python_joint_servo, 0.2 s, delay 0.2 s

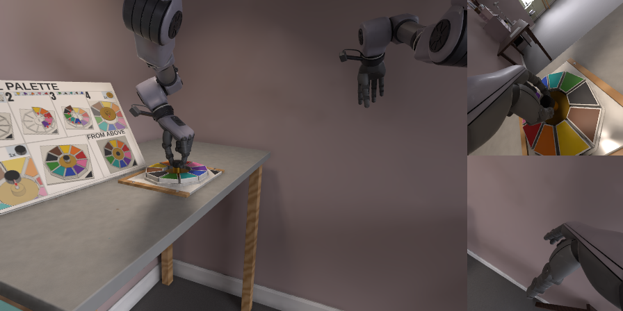R joints 3 -3 105 162 72 -171, 505 -191 241, 0 -17 -99, 98 -22 4, 96, tips 15 -12 123, 26 105 124, 5 106 125, -16 106 122, -40 102 103. L joints 5 23 63 56 -90 -125, 305 378 48, 1 0 -100, 31 95 1, 10, tips 15 -30 124, 22 -64 125, 5 -44 63, -12 -43 56, -28 -39 51. Torso joints 717. Base. Camera -475 128 286, 96 10 -25, 12 -99 5
right.servo_j([0.061, -0.044, 1.837, 2.819, 1.251, -2.987])
right.gripper.move(0.096)
right.move_thumb(0.015, -0.012, 0.123)
right.move_index(0.026, 0.105, 0.124)
right.move_middle(0.005, 0.106, 0.125)
right.move_ring(-0.016, 0.106, 0.122)
right.move_little(-0.040, 0.102, 0.103)
left.servo_j([0.083, 0.398, 1.103, 0.977, -1.563, -2.179])
left.gripper.move(0.010)
left.move_thumb(0.015, -0.030, 0.124)
left.move_index(0.022, -0.064, 0.125)
left.move_middle(0.005, -0.044, 0.063)
left.move_ring(-0.012, -0.043, 0.056)
left.move_little(-0.028, -0.039, 0.051)
torso.move(0.717)
base.move(0.000, 0.000, 0.000)

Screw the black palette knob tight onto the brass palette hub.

right.servo_j([0.062, -0.042, 1.836, 2.823, 1.253, -2.986])
left.servo_j([0.240, 0.220, 0.921, 0.410, -1.798, -2.867])
left.gripper.move(0.000)
left.move_thumb(0.017, -0.046, 0.119)
left.move_index(0.021, -0.049, 0.120)
left.move_middle(0.005, -0.045, 0.063)
left.move_little(-0.027, -0.040, 0.051)
